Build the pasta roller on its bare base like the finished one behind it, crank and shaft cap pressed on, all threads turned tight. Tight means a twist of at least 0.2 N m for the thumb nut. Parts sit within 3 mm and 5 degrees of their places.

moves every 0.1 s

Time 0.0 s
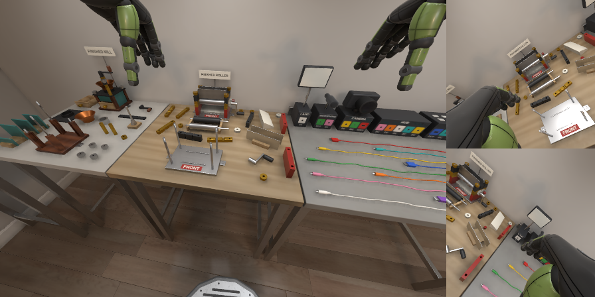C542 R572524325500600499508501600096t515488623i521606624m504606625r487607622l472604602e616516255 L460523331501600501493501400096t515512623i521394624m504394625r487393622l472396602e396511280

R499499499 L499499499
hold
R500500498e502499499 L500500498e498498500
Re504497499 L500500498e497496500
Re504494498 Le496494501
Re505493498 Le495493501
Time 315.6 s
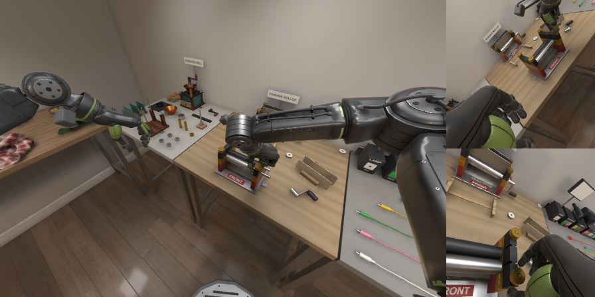C542 R529604338501600499587500550022t515521624i515573625m506543572r490541562l478540556e576535300 L430580339500600500419500442030t515476625i521431626m504431626r487431622l473429609e371548265

Rm500500502
R501498499r500500502
R502490497r500500502l501500502e498491498
R504480495499500499500e497478494
R517481499r500500502e508481491
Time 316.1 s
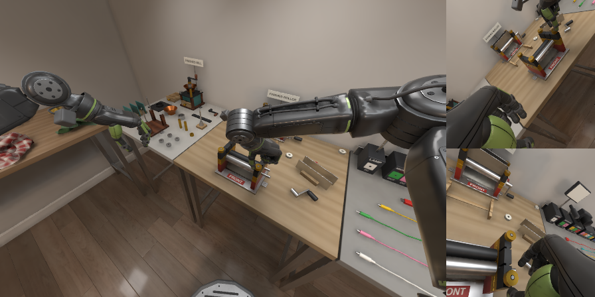C542 R530599337502600499587499550022t515521624i515573625m506543574r490541565l479540559e576531299 L430580339500600500419500442030t515476625i521431626m504431626r487431622l473429609e371548265

R533488505e524491488
R545500508500501500500e532501487
R548510509m500500501e533507487
R545518509e530511489
R539522507e525513491
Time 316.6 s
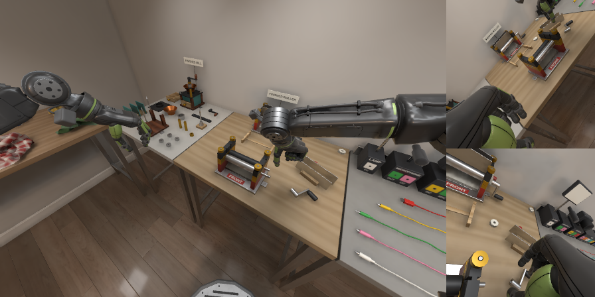C542 R553604342501600498587500549022t515521624i515573625m506543574r490541566l479540559e591531292 L430580339500600500419500442030t515476625i521431626m504431626r487431622l473429609e371549265

R530519505501500500500l500499500e520516493
R521514503
R512507501
hold
hold
hold
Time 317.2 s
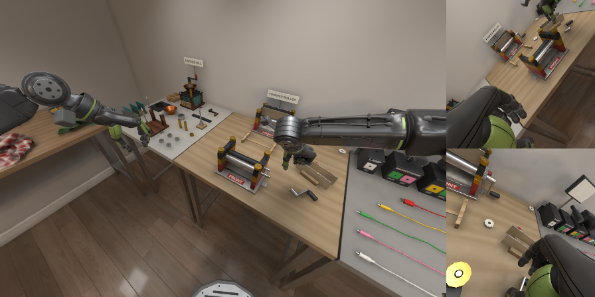C542 R561609343502600499587499549022t515521624i515573625m506543574r490541566l479539559e598536289 L430580339500600500419500442030t515476625i521431626m504431626r487431622l473429609e371549265

Ri500501500
Rt500494502i501508502m500501508
Rt500483502i502517502m499510530
Rt500473500i505526500m497538547
Rt501474497i505522498m498559540
Rt501482497i504515497m501546521
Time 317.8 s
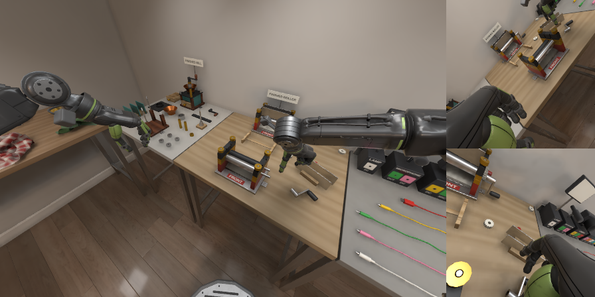C542 R561609343502600499587499549064t514501626i518595627m505563615r490541566l479539559e598536289 L430580339500600500419500442030t515476625i521431626m504431626r487431622l473429609e371549265

Ri504507498m502528503
Rm502512499
hold
Rt500509501i501495501m500494500
R503500500t500516501i501485501m500487500
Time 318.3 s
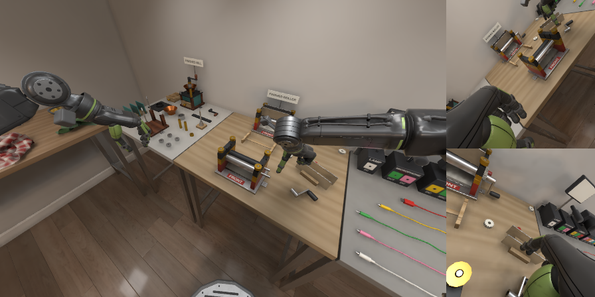C542 R561609343502600499587499549096t515489623i523604625m506604625r490541566l479539559e598536289 L430580339500600500419500442030t515476625i521431626m504431626r487431622l473429609e371549265

R506501500t500515501m500487500
R510501500t500513500i500489500m500488500
R511502501t499513500i500489500m500488500
R512503502500501501500t499514500i500488500m500488500
R515503502t500513500i500489500m500488500
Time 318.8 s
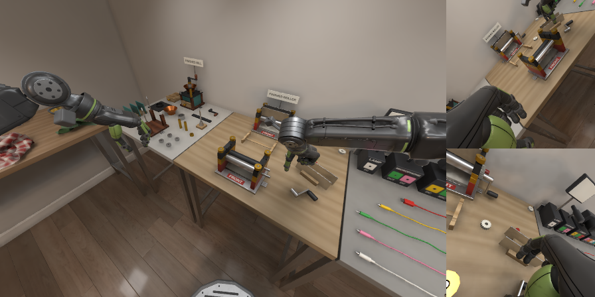C542 R566610344501600498587500549055t515513624i524582626m506583625r490541566l479539559e601537288 L430580339500600500419500442030t515476625i521431626m504431626r487431622l473429609e371549265

R517503502t500510500i500488500m500488500
R518503502t500509500i500488500m500488500
R518504503t500509500i500487500m500488500
R519504503t500508500i500494500m500495500
R520504503t500503500i500495500m500495500
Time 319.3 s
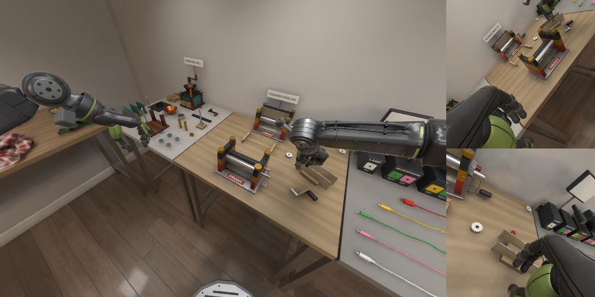C542 R575613346501600498588500548023t515527624i524565626m506566625r490541566l479539559e606540284 L430580339500600500419500442030t515476625i521431626m504431626r487431622l473429609e371549265

R519504503t500499500m501500500
R519504503t501505499i499495499m500496499r500500499e506500494
R519504502501500500500t500502500i500499500m500499500
R518503502t501507498i499497499m500497499
R516503502t500499500i500502500m500500501
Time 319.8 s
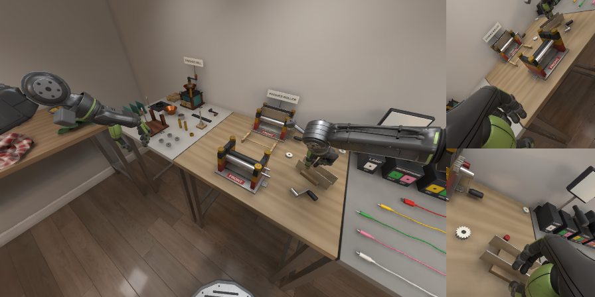C542 R585615349501600499588500548016t515531624i524561625m506563625r490540566l479539559e610541281 L430580339500600500419500442030t515476625i521431626m504431626r487431622l473429609e371548265

R515503502t500499500
R513503502r500500501
R510502501
R508501501
R507501500
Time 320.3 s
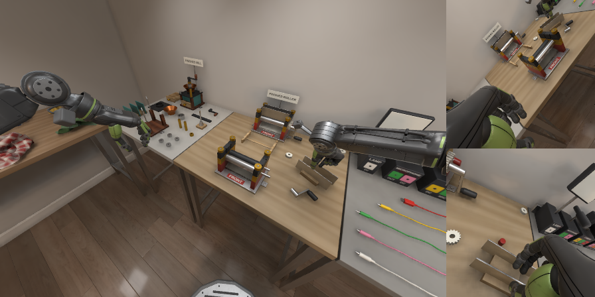C542 R592617350501600499588500548018t515531624i523563625m506563626r490540566l479539559e612542279 L430580339500600500419500442030t515476625i521431626m504431626r487431622l473429609e371548265

R506501500
hold
hold
hold
hold
R500506499
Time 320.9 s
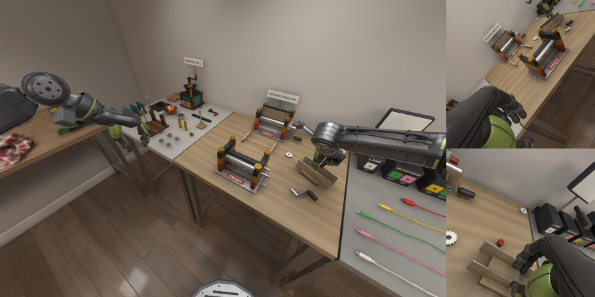C542 R593618350501600499588500548018t515531624i523563625m506563626r490540566l479539559e612543278 L430580339500600500419500442030t515476625i521431626m504431626r487431622l473429609e371548265

R500514499
R500517499
R500515499t500504500i500496500m500494499e497504504
R501513498501501500500
R501510498i500495500
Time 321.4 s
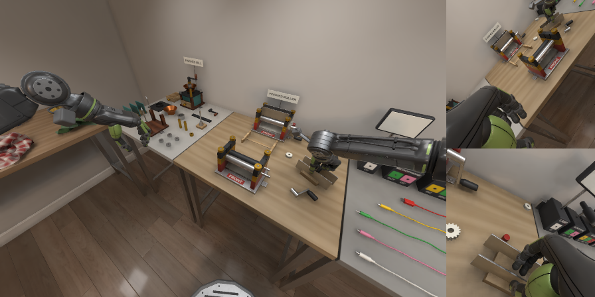C542 R593626350501600500588500548012t515533624i523561625m506559625r490540566l479539559e611546280 L430580339500600500419500442030t515476625i521431626m504431626r487431622l473429609e371548265

R500506499t500503500i500495500m500496500
Rt500503500i500495500m500496500
Ri500495500m500496500
Rt500503500i500495500m500496500
Rt500503500i500495500m500496500
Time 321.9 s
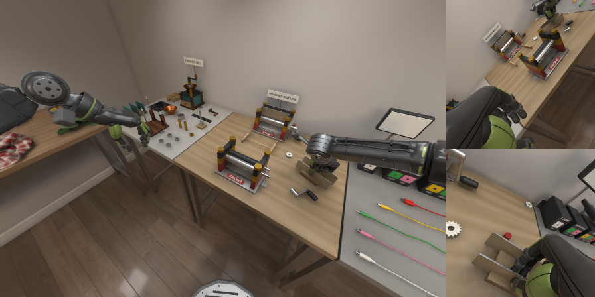C542 R593628350501600500588499548002t515536624i524554626m506554625r490540566l479539559e611547281 L430580339500600500419500442030t515476625i521431626m504431626r487431622l473429609e371548265

Rt500501500i500499500m500499500
Rt500506498i499498498m500498498r500500498l500501499
Rt501512496i499496498m499496497r500500497l501500497
Rt501514495i499495497m499494496
Ri499494498m499493497r500500497l501501497
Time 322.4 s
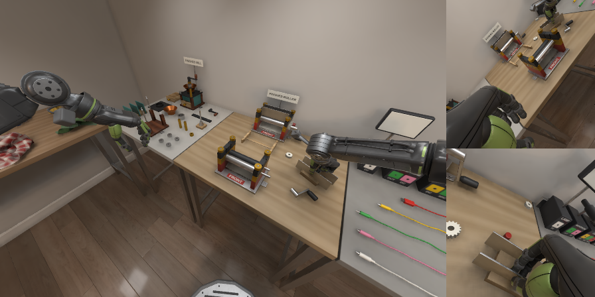C542 R593628350501600500588499548000t515539624i524552625m506553625r490540564l479539557e611547281 L430580339500600500419500442030t515476625i521431626m504431626r487431622l473429609e371548265

R500497499m500493497r500500497l501500497
R500490499i498494498
R500482499r500500497l500500498
R498476498
R494475497
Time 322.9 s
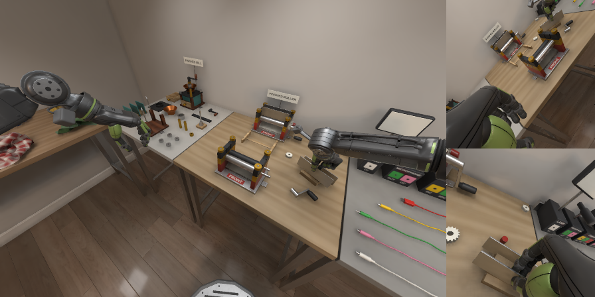C542 R592621350501600500588499548000t515539624i523552625m506552625r491540560l479539553e612544279 L430580339500600500419500442030t515476625i521431626m504431626r487431622l473429609e371548265

R479481494500497500500r499501497l500501498e495489503
R465488490500494499500e490489508
R461491489501493499500
R463492490500494500500
R472493492500496500500r500501499l500501499
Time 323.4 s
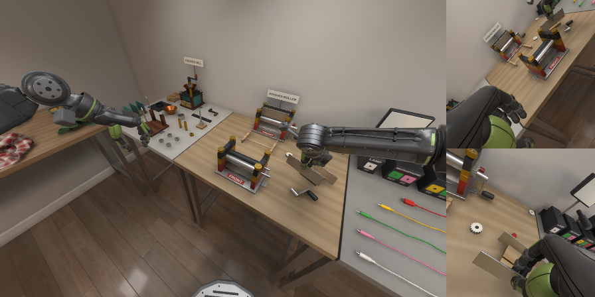C542 R576614346502600501583498556000t515539624i523552625m506552625r490541557l479540552e608540282 L430580339500600500419500442030t515476625i521431626m504431626r487431622l473429609e371548265

R482496494500497500500
R491498496
R498499498
Rr500501499
hold
